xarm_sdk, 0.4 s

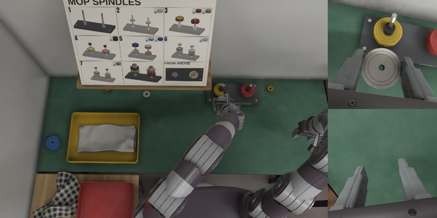R 318 -420 132, -1 0 -100, 26 96 0, 49. L 497 -130 109, 60 -5 -80, -9 -100 -1, 59. Base. Camera 79 144 1287, 32 -2 -95, -8 -100 -1
right.set_servo_cartesian([318.2, -419.5, 131.5, 180.0, -0.4, 164.7])
right.set_gripper_position(446)
left.set_servo_cartesian([496.6, -130.1, 108.7, -179.4, -37.3, -5.4])
left.set_gripper_position(530)
base.move(0.0, 0.0, 0.0)

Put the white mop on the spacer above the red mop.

right.set_servo_cartesian([318.5, -419.4, 131.4, 179.9, -0.4, 164.7])
left.set_servo_cartesian([505.6, -193.8, 131.2, -179.6, -37.1, -10.7])
left.set_gripper_position(441)
base.move(0.0, -0.1, 0.0)
